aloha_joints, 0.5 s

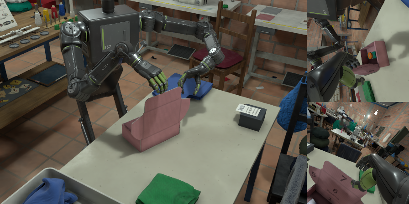R joints 55 14 -36 108 32 -86 35, 549 -4 330, 22 28 -93, 90 30 31, 45, tips 15 17 124, 21 77 125, 4 77 125, -13 77 122, -28 79 110. L joints 72 61 -77 91 134 -66 -135, 490 202 219, 50 -49 -71, 70 71 0, 42, tips 15 -18 124, 21 -75 125, 4 -75 125, -13 -76 122, -27 -78 109. Torso joints 437. Base. Camera 1605 -667 1059, -72 43 -54, 50 86 2
[1.260, 1.065, -1.345, 1.582, 2.341, -1.154, -2.349, 0.44, 0.015, -0.018, 0.124, 0.021, -0.075, 0.125, 0.004, -0.075, 0.125, -0.013, -0.076, 0.122, -0.027, -0.078, 0.109, 0.967, 0.241, -0.622, 1.877, 0.557, -1.507, 0.618, 0.47, 0.015, 0.017, 0.124, 0.021, 0.077, 0.125, 0.004, 0.077, 0.125, -0.013, 0.077, 0.122, -0.028, 0.079, 0.110, 0.437, 0.000, 0.000, 0.000]

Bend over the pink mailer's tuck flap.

[1.243, 1.031, -1.347, 1.553, 2.330, -1.138, -2.357, 0.42, 0.015, -0.021, 0.124, 0.021, -0.073, 0.125, 0.004, -0.073, 0.125, -0.013, -0.073, 0.122, -0.027, -0.076, 0.109, 0.956, 0.243, -0.625, 1.879, 0.552, -1.498, 0.617, 0.44, 0.015, 0.019, 0.124, 0.021, 0.075, 0.125, 0.004, 0.075, 0.125, -0.013, 0.075, 0.122, -0.028, 0.077, 0.110, 0.437, 0.000, 0.000, 0.000]
